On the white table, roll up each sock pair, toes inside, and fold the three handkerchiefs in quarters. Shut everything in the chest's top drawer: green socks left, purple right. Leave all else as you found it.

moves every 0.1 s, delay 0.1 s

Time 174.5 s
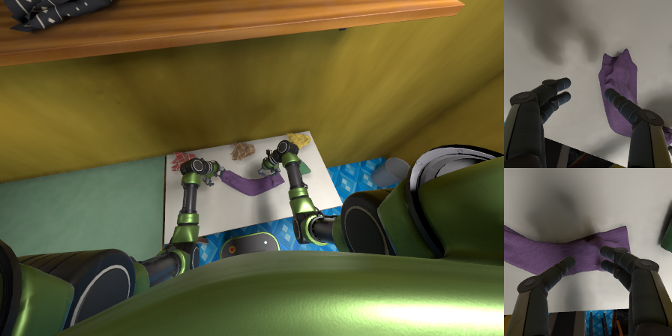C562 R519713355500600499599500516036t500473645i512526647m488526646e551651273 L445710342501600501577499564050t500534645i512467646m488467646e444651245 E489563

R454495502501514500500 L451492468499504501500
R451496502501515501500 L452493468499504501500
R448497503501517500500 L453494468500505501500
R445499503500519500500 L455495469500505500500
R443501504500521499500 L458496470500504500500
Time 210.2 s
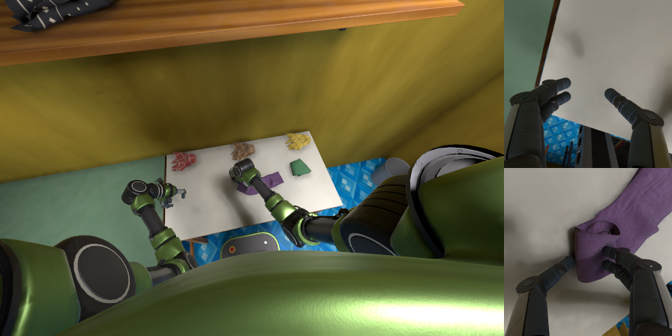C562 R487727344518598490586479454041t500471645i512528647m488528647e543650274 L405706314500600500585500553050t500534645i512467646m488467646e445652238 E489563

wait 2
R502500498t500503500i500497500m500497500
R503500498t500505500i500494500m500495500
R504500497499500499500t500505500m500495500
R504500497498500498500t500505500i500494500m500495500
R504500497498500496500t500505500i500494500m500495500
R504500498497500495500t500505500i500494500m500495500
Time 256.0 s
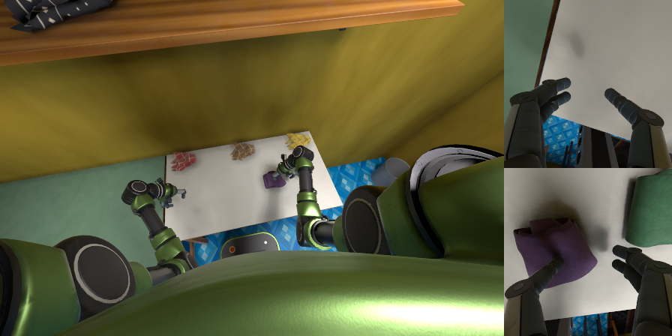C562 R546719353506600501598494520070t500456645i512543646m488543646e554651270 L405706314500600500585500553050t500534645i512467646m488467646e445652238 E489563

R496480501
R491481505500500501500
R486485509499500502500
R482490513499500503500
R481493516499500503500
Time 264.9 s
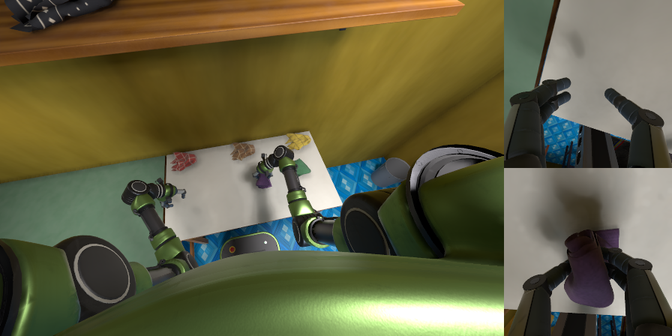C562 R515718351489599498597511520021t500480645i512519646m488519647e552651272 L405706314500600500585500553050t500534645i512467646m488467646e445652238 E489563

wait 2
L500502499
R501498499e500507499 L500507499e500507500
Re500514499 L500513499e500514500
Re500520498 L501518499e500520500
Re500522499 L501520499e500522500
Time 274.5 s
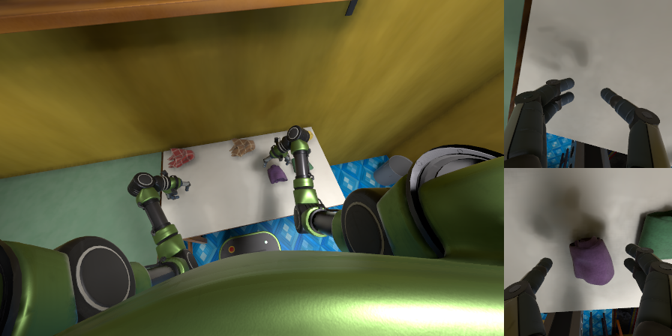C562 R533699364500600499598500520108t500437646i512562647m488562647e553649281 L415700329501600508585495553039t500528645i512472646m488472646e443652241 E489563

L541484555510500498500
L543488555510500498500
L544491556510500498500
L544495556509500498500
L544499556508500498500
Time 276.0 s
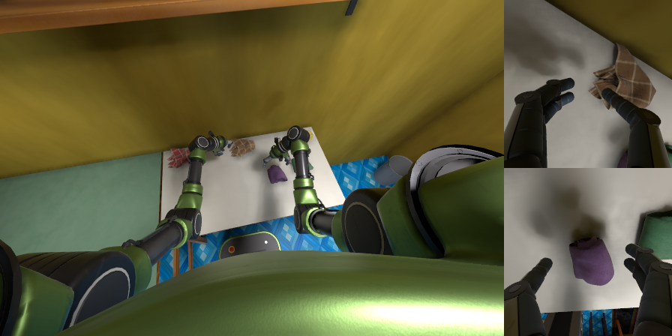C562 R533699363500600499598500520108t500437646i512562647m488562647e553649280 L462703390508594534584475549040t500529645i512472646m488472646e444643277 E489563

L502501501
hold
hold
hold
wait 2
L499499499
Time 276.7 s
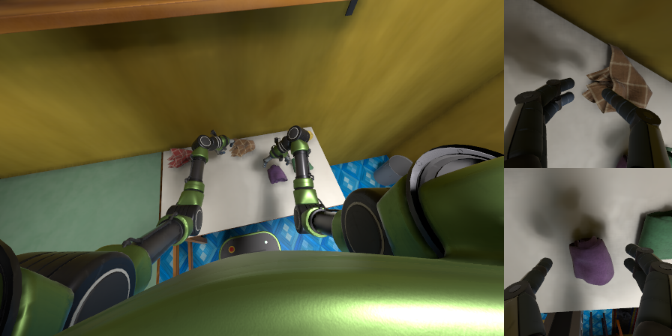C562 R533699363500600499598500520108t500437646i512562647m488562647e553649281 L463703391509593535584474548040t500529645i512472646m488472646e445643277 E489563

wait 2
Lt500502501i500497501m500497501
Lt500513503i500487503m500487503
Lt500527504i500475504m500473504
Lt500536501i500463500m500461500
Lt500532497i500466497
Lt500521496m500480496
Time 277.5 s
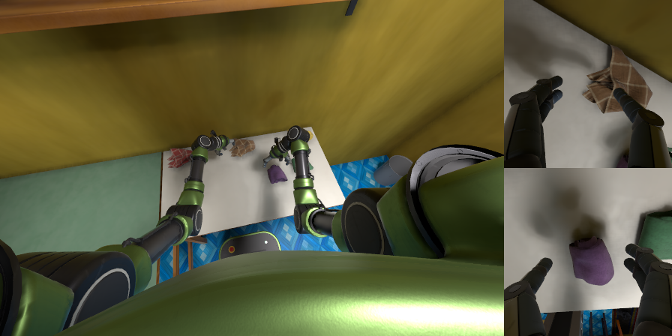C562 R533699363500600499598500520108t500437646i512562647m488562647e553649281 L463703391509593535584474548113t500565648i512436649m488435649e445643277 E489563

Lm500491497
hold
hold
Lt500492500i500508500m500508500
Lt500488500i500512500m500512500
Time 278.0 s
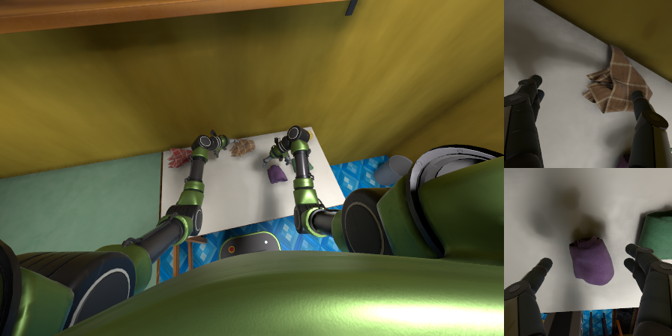C562 R533699363500600499598500520108t500437646i512562647m488562647e553649281 L463703391509593535584474548126t500573646i512428647m488429647e445643277 E489563

L501500500499501500500t500489500i500511500m500511500
L501501500t500490499i500510499m500510499
L502501500499502500500t500489500i500511500m500511500
L502501500499502501500t500489500i500511500m500511500
L502501500499502501500t500488500i500512500m500512500
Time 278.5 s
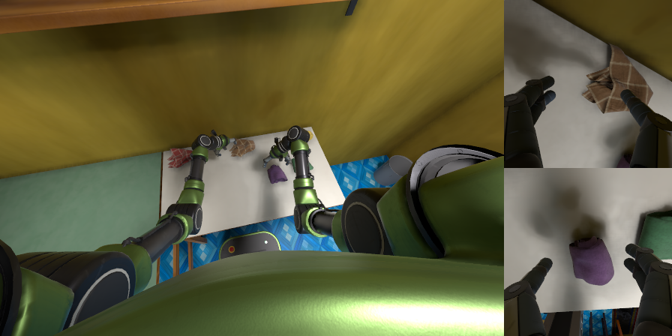C562 R533699363500600499598500520108t500437646i512562647m488562647e553649281 L464704392509594534585475547090t500555646i512447647m488447647e445642279 E489563

L502501500499502501500t500489500i500511500m500512500
L502501499500502500500t500489500i500511500m500512500
L502501500500503500500t500489500i500512500m500512500
L502501500t500488500i500512500m500512500
L502501500499502500500t500488500i500512500m500512500
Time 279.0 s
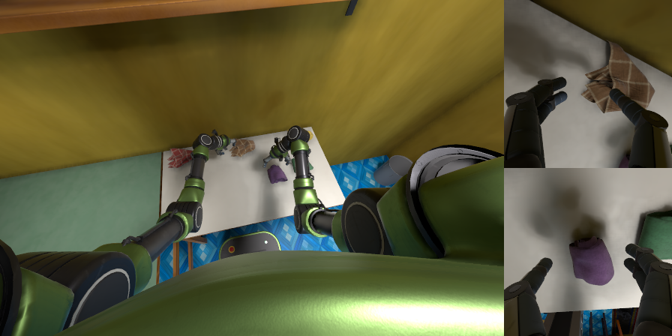C562 R533699363500600499598500520108t500437646i512562647m488562647e553649281 L465705392510594533587476544056t500537646i512464647m488465647e445642280 E489563

L502501500499502500500t500497500i500502500m500502500
L502501500499502500500t500489497i500509498m500508498
L502501500499503500500t500497499i500502499m500502499
L502502500t500489497i500509498m500509498
L502501500499502501500t500500501i500501501m500501501
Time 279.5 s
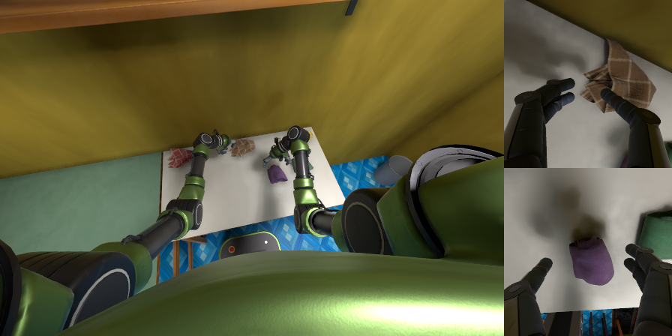C562 R533699363500600499598501520108t500437646i512562647m488562647e553649281 L465705392511594531588476541035t500526644i512474646m488474646e445640282 E489563

L502501500499502501500t500496500i500503500m500503500
L503501500499502501500t500503502i500498501m500498501
L503501500499503500500
L502501500
L502501500499502500500
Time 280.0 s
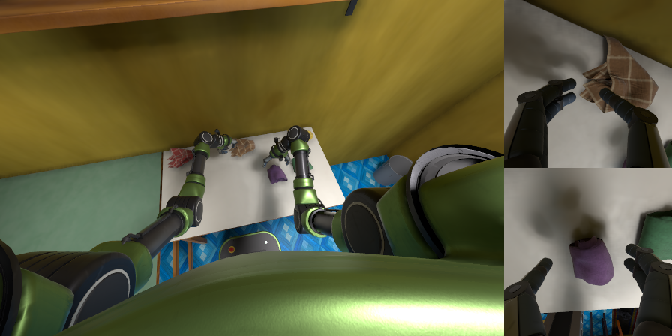C562 R533699363500600499598501520108t500437646i512562647m488562647e553649281 L467706393511595529589478539035t500526646i512474646m488475646e445639284 E489563

L502501500499502500500
L502501500499502500500
L502501500500503500500
L502501500
L502501500499502501500
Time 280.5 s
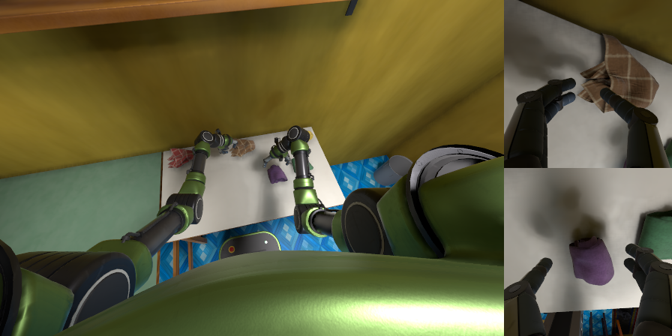C562 R533699363500600499598501520108t500437646i512562647m488562647e553649281 L467707393512595528591478536035t500527646i512474646m488474646e445638286 E489563

L502501500499502501500
L502501500499502501500
L502501499499502500500
L501500499499502500500
L501500500
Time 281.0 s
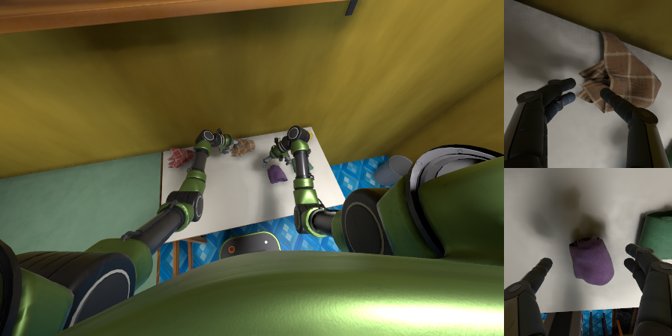C562 R533699363500600499598501520108t500437646i512562647m488562647e553649281 L468708393512596526592479534035t500527646i512474646m488474646e445637288 E489563

hold
hold
hold
hold
L502501500503503504500t500498499i500501500m500501500
L503504501506506508500t500493498i500505499m500504499
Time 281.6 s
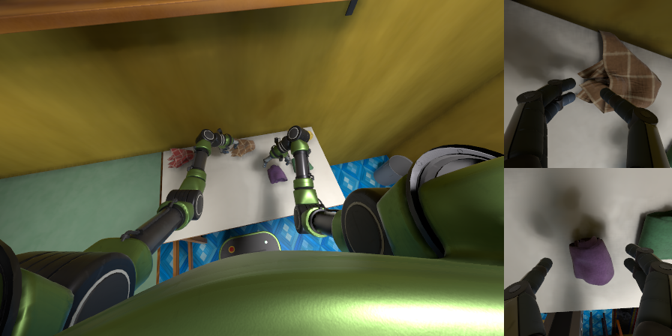C562 R533699363500600499598500520108t500437646i512562647m488562647e553649281 L469708394510596527593481532034t500526645i512474646m488475646e445637289 E489563

L504507502509508512500t500498500i500501500m500501500
L505509502511509513500t500493498i500505499m500505499
L503510501509508512500t500500501i500501500m500501500
L502511500507506508500t500495499i500504499m500504499
L501511499t500504501i500499501m500499501
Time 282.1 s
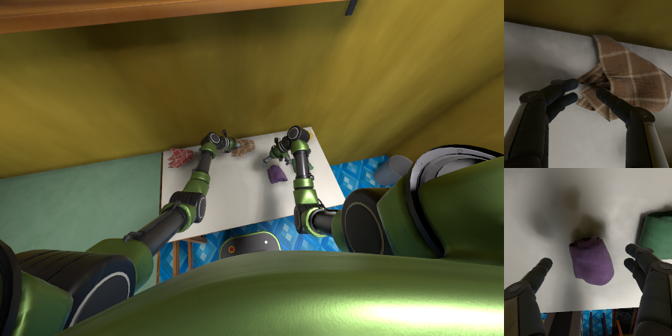C562 R533699363500600499598501520108t500437646i512562647m488562647e553649281 L470712395500593537597492521025t500521645i512478646m488478646e448638287 E489563

L500510499502501502500
L499506499t500504501
hold
hold
hold
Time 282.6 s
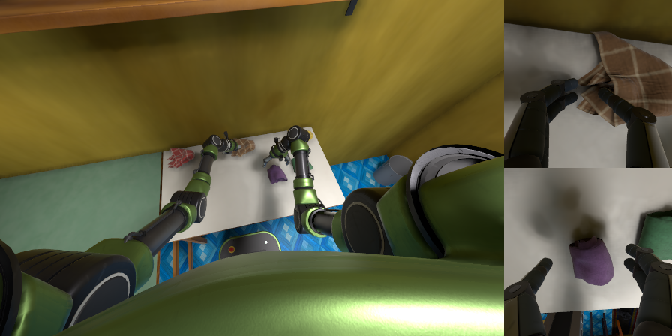C562 R533699363500600499598501520108t500437646i512562647m488562647e553649281 L470715395498592538598493520030t500524645i512477647m488477647e448637288 E489563

L500500499
L500501499
L500502499
L500502499
L500502499
L500502499
hold
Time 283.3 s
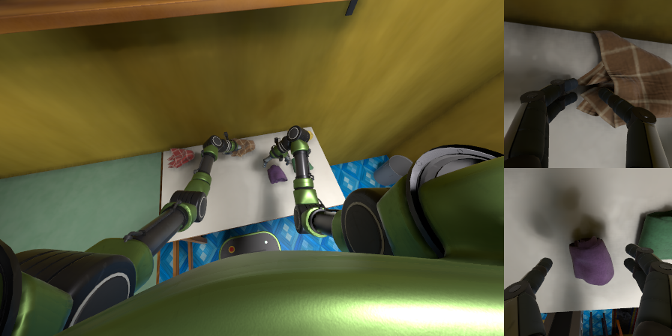C562 R533699363500600499598501520108t500437646i512562647m488562647e553649281 L470716395498592538598493520030t500524645i512477647m488477647e448637288 E489563

L500502499
L500503499
L500499499
hold
hold
hold
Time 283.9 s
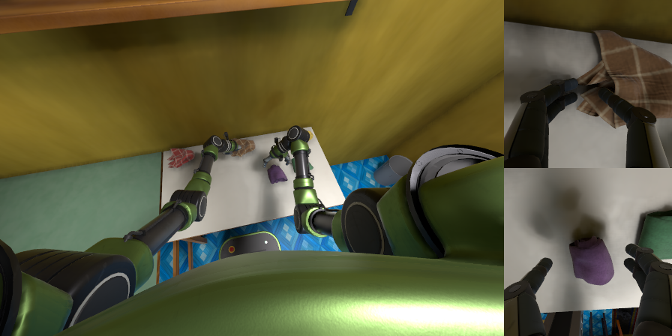C562 R533699363500600499598501520108t500437646i512562647m488562647e553649281 L470716395498592538598493520030t500524645i512477647m488477646e448637288 E489563

hold
hold
L501501497502506505500
L503502496504510509500
L503502496504510509500m500499501
hold
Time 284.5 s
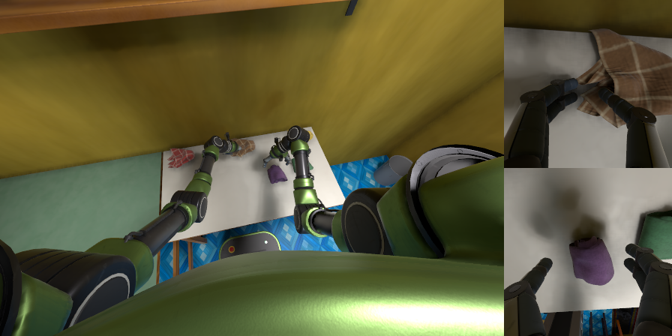C562 R533699363500600499598500520108t500437646i512562647m488562647e553649281 L470716395495591541599500513030t500524645i512477647m488477646e449637287 E489563

L501501498501503502500
L500501499
hold
Lm500499500
Li500501500m500501500
L500502499t500495500i500505500m500505500
L501502500
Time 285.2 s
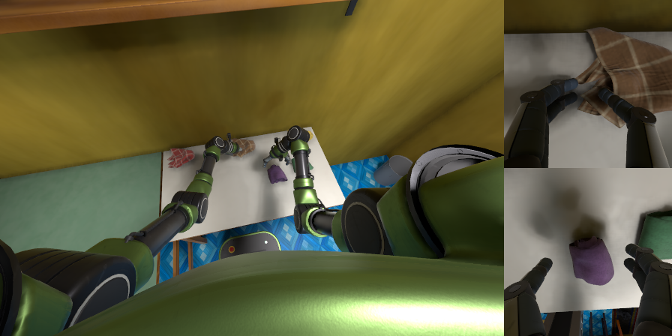C562 R533699363500600499598501520108t500437646i512562647m488562647e553649281 L470716395494591542599502510026t500522645i512479647m488478647e449638288 E489563

L503503500t500495500i500505500
L504503500t500495500i500505500m500505500
L505503500t500495500i500505500m500506500
L505503500t500495500i500505500
L506503500t500495500i500506500
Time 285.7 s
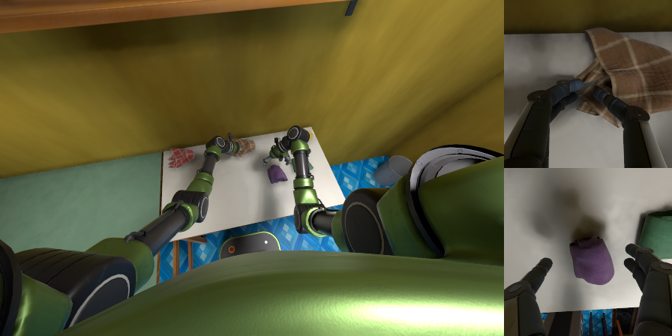C562 R533698364500600500598500520108t500437646i512562647m488562647e553649281 L471716395494591542599502510017t500515645i512486647m488476648e450637289 E489563

L506504500t500495500i500506500
L506504500500500499500t500495500i500506500
L506504499t500495500i500506500m500504499
L506503499t500495500i500506500m500504499
Lt500495500i500506500m500504499
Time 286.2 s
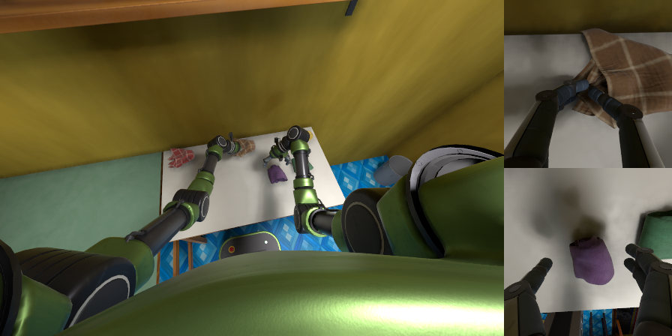C562 R533698364500600500598500520108t500437646i512562647m488562647e553649281 L473716396493591542599503510006t500507645i512494647m488474648e451637289 E489563

L504502498t500495500i500506499m500503499
Li500502499m500503499
L503501498t500490495i500509496m500512497
Lt500482489i500516491m500520494
Lt500478485i500521488m500523492
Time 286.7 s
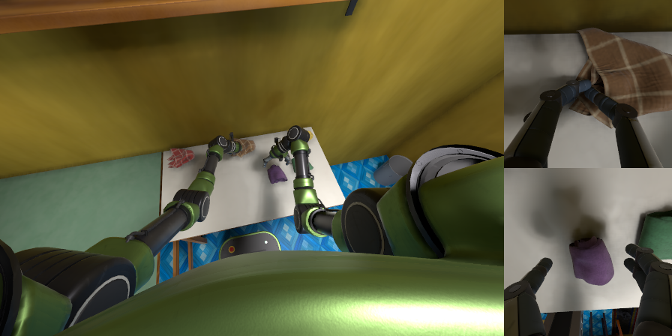C562 R533699363500600499598500520108t500437646i512562647m488562647e553649281 L474716395494591542599502510000t500500644i512497647m488481645e451637289 E489563

Lt500484490i500518491m500513496
Lt500490495i500515493m500504500
Lt500489493i500517492m500504499
Lt500486491i500519490m500507498
Lt500487492i500518491m500505498
L499498499t500484490i500520489m500507497
L499496498499499499500m500507497
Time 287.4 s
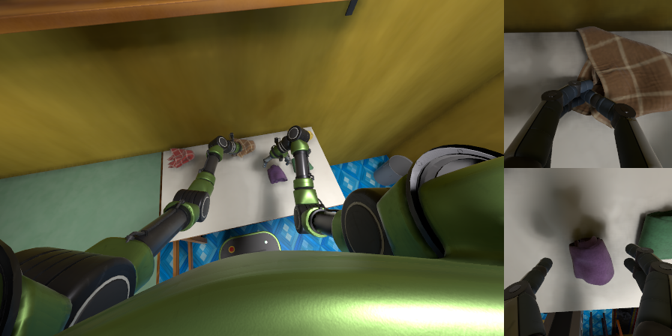C562 R533699363500600499598501520108t500437646i512562647m488562647e553649281 L474717395494591542599502510000t500497642i512499646m488490643e451637288 E489563

L498494497498498498500
L498491496497497497500
L497489495496497496500t500487492i500518491m500505498
L497488494496496495500t500485490i500519489m500507497
L496487494495496495500
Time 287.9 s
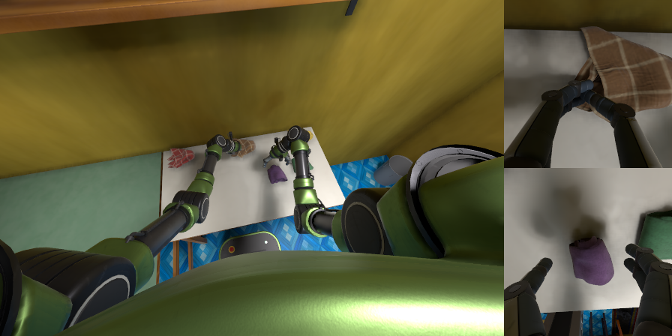C562 R533699363500600499598501520108t500437646i512562647m488562647e553649281 L473713393497593537599497514000t500497642i512499646m488490643e450638287 E489563

L496487494495496495500t500484490
L496487495496496495500i500519490
L497489495496496495500
L498491496497497496500t500487490i500515490
Lt500493494i500510493m500502499
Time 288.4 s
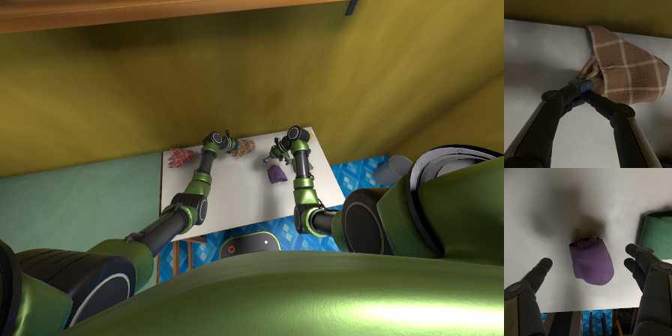C562 R533699363500600499598501520108t500437646i512562647m488562647e553649281 L472709392501595532598492519000t500496642i512499646m488490643e448638286 E489563

L499497498499499499500t500499498i500505497m500497501
Lt500505502i500501500m500492503
Lt500506503i500499501m500492503
Lt500505502i500499500
Lt500504501
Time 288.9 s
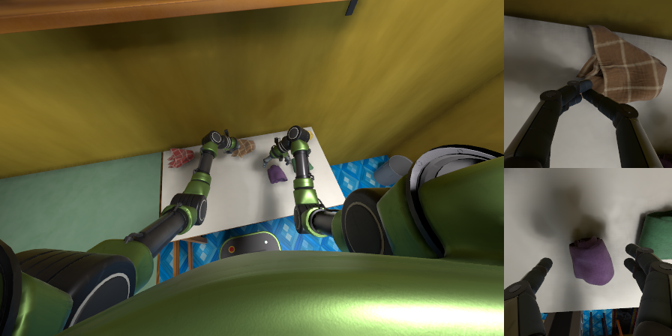C562 R533699363500600499598501520108t500437646i512562647m488562647e553649281 L472709391502595531598491520000t500501642i512498646m488482646e448638286 E489563

L502499499500500502500i500498500
L506499498500499504500t500504501
L512499498500498509500
L517500497501498513500t500507503i500495502m500503501
L521502497501497517500
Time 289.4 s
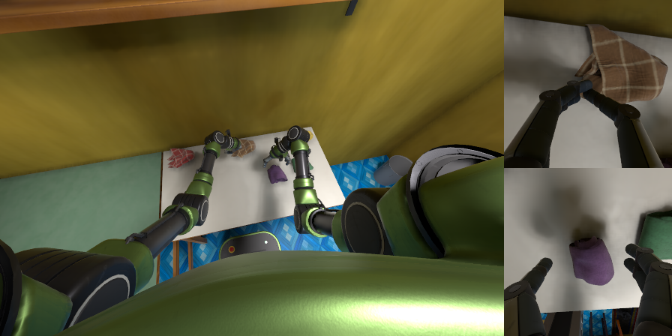C562 R533699363500600499598500520108t500437646i512562647m488562647e553649281 L476709391492595531598501522000t500503643i512496646m488483647e451638285 E489563

L522503497501497520500t500507502m500504500
L522505497501496521500m500505500
L521507497501496523500t500501500m500505500
L518509497501496519500i500501500m500505500
L515511496t500505501m500505500
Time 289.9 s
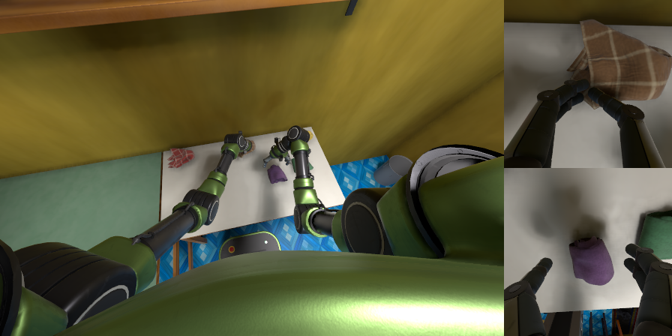C562 R533699363500600499598501520108t500437646i512562647m488562647e553649281 L483712390464588531592528527000t500509644i512493648m488489647e460635288 E489563

L511512496501499506500t500504501m500505500
L507512496i500505499m500505500
L504509497t500502500i500505499m500506499
L501505498m500506499
Lm500505500
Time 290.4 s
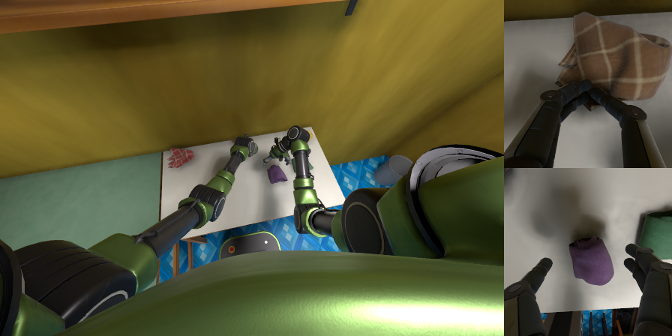C562 R533699363500600499598501520108t500437646i512562647m488562647e553649281 L486716390461587531591531528000t500513645i512498647m488496646e464633290 E489563

Lt500496499i500504498m500503499
Lt500486494i500511494m500509495
Lt500479489i500517491m500515491
Lt500480489i500516491m500515491
hold
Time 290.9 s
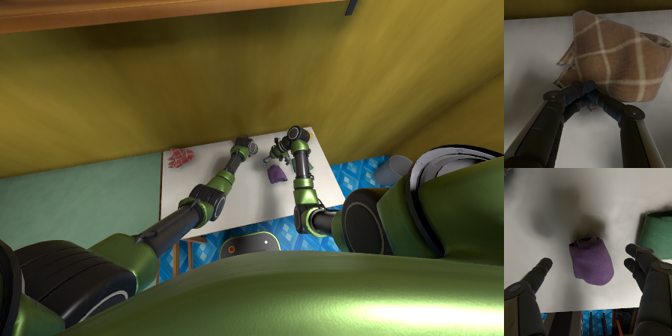C562 R533699363500600499598501520108t500437646i512562647m488562647e553649281 L486716390461587531591531528000t500506642i512503644m488502644e464633290 E489563

L499501499m500512493
hold
L500502499
L500502499
L500503499
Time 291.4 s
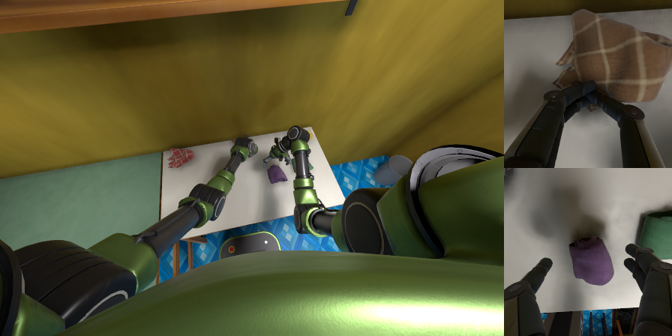C562 R533699363500600499598501520108t500437646i512562647m488562647e553649281 L486717390461587531591531528000t500506642i512503644m488502644e464633291 E489563

L499503499
L499499499
hold
hold
hold
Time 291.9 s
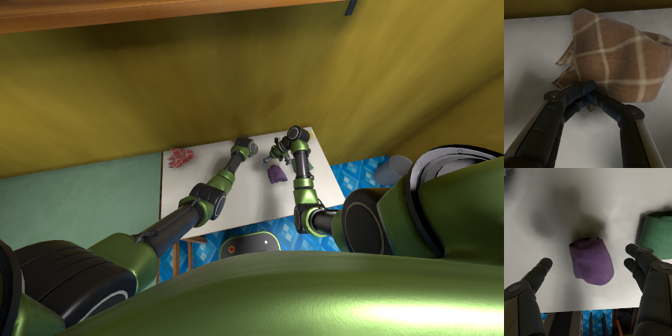C562 R533699363500600499598501520108t500437646i512562647m488562647e553649281 L486717390461587531591531527000t500506642i512503644m488502644e464633291 E489563

hold
hold
L499499496
L499500492
L499500487
L499500485
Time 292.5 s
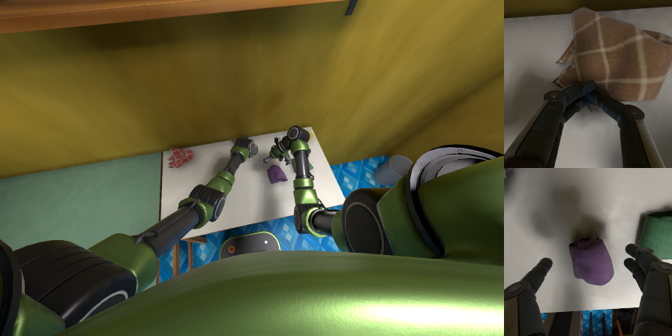C562 R533699363500600499598501520108t500437646i512562647m488562647e553649281 L486717388461587531591531528000t500506642i512503644m488502644e463634289 E489563

L498500483
L498500484
L498500483
L499500484
L499500484
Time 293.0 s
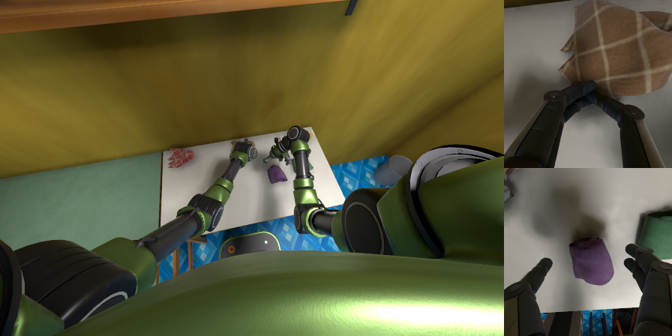C562 R533699363500600499598501520108t500437646i512562647m488562647e553649281 L485717382461587531591531528000t500506642i512503644m488502644e462639282 E489563

L499500484
L498500483t500489495i500510495m500508496
L498500483
L498501483t500486493i500512493m500510495
L498501484t500483491i500515491m500512493
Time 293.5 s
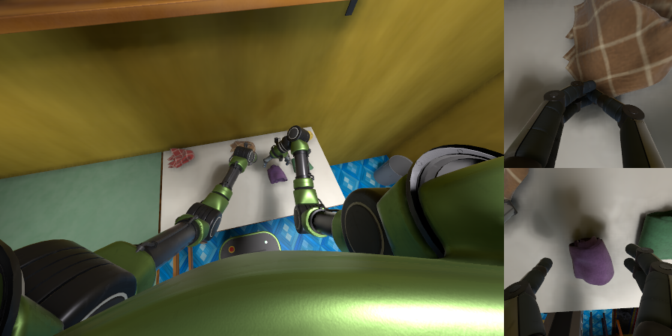C562 R533699363500600499598501520108t500437646i512562647m488562647e553649281 L485717376461587531591531528000t500506642i512503645m488502644e460643275 E489563

L498501484
L498500483
L499500485
hold
hold
